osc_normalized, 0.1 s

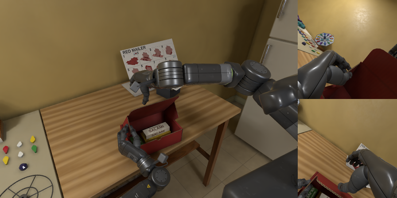R 543 145 1113, 33 5 -94, 93 15 34, 66, tips 15 6 124, 21 87 125, 4 87 125, -13 87 122, -28 90 109. L 511 208 986, 94 -30 18, -24 -92 -32, 0, tips 15 -41 123, 21 -55 125, 3 -52 124, -12 -48 122, -28 -50 109. Base. Camera -10 342 1496, 75 -32 -57, -40 -91 -2

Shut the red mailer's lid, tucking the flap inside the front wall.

[-0.042, 0.000, -0.036, -0.009, 0.012, 0.000, -0.37, 0.000, 0.000, 0.000, 0.000, 0.000, 0.000, 0.000, 0.000, 0.000, 0.000, 0.000, 0.000, 0.000, 0.000, 0.000, 0.000, 0.000, 0.000, 0.000, 0.000, 0.000, 1.00, 0.000, 0.000, 0.000, 0.000, 0.000, 0.000, 0.000, 0.000, 0.000, 0.000, 0.000, 0.000, 0.000, 0.000, 0.000, 0.000, 0.000, 0.000]
